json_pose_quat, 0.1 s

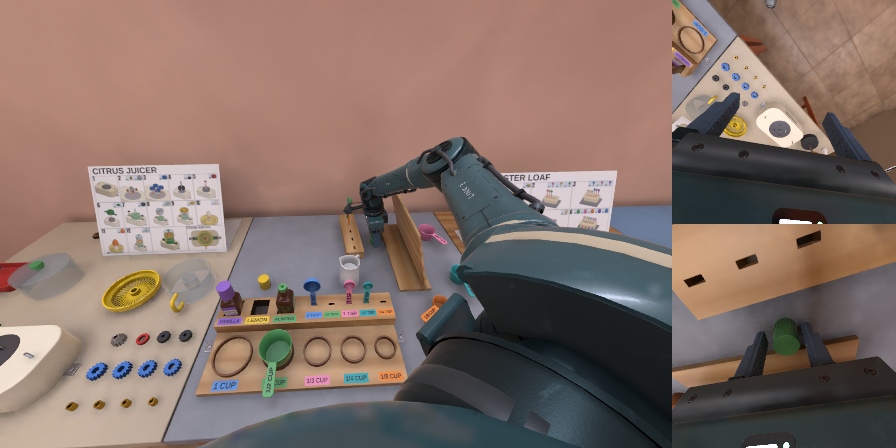R 476 -552 24, -10 -11 -99, 80 -60 -1, 45. L 420 332 401, -1 0 -100, 0 100 0, 110. Base. Head -40 38. Camera 96 -55 565, 61 -50 -61, -64 -77 0
{"right": {"position": [0.476, -0.552, 0.024], "rotation": [0.029, 0.891, 0.448, -0.069], "gripper": 0.045}, "left": {"position": [0.420, 0.332, 0.401], "rotation": [0.006, 0.000, -1.000, 0.001], "gripper": 0.110}, "base": [0.000, 0.000, 0.000], "head": [-0.690, 0.659]}

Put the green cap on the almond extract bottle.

{"right": {"position": [0.477, -0.551, 0.032], "rotation": [0.033, 0.891, 0.448, -0.067], "gripper": 0.006}, "head": [-0.689, 0.659]}
